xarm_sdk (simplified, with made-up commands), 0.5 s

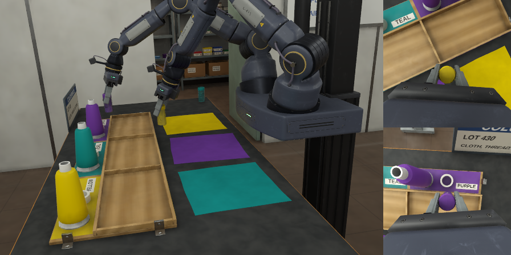R 672 -326 131, 33 4 -94, 14 -99 0, 35. L 466 -165 105, 37 -21 -90, -50 -86 0, 35. Base. Camera 560 1155 470, -15 -94 -32, -98 18 -5
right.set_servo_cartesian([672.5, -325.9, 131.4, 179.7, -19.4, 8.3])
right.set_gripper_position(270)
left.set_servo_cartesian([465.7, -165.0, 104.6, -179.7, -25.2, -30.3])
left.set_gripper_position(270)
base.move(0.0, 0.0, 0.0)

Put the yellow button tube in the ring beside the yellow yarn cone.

right.set_servo_cartesian([729.4, -322.6, 95.4, 179.6, -19.7, 8.3])
right.set_gripper_position(227)
left.set_servo_cartesian([465.5, -165.0, 104.7, -179.8, -25.2, -30.4])
left.set_gripper_position(230)
base.move(-0.1, 0.1, 0.0)
